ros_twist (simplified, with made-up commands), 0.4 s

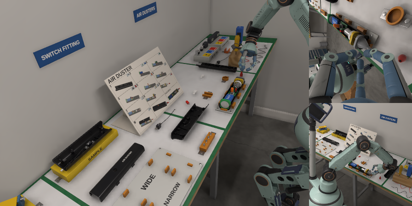R 390 -95 887, -22 69 -69, -1 -71 -71, 19, tips 0 -18 146, 15 8 145, -15 8 145. Base. Camera -168 1039 1498, 65 -52 -55, -68 -73 -12

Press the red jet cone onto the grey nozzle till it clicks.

twist: {linear: {x: 0.030, y: -0.036, z: 0.003}, angular: {x: -0.95, y: 0.39, z: -0.42}}
gripper: {position: 0.023}
thumb: {thumb_x: 0.000, thumb_y: -0.015, thumb_z: 0.008}
index: {index_x: 0.023, index_y: 0.013, index_z: 0.014}
middle: {middle_x: -0.019, middle_y: 0.011, middle_z: 0.013}
cmd_vel: {linear: {x: 0.000, y: 0.000}, angular: {z: 0.000}}
